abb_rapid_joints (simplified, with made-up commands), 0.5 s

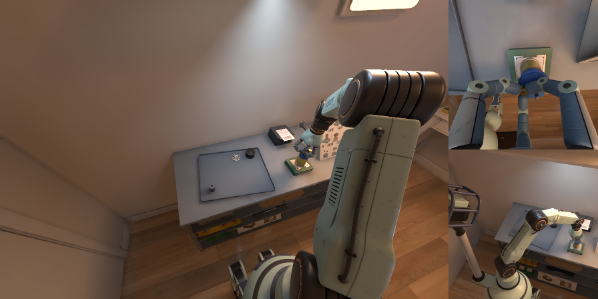R joints 40 34 90 6 50 79, 407 -353 930, 0 -1 -100, -54 -84 1, 10, tips 0 -12 131, 11 6 131, -11 6 131. Torso joints 268. Base. Camera 48 187 1515, 64 -20 -74, -30 -95 0
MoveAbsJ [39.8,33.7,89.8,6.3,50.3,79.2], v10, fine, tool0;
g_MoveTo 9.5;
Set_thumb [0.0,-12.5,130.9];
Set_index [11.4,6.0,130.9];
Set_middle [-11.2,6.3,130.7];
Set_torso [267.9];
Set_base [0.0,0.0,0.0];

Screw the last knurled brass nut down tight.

MoveAbsJ [39.8,33.6,89.9,6.3,50.1,62.2], v10, fine, tool0;
g_MoveTo 12.0;
Set_thumb [0.0,-13.6,130.9];
Set_index [12.7,6.9,131.0];
Set_middle [-12.3,7.4,130.8];
Set_base [-0.2,0.0,0.0];
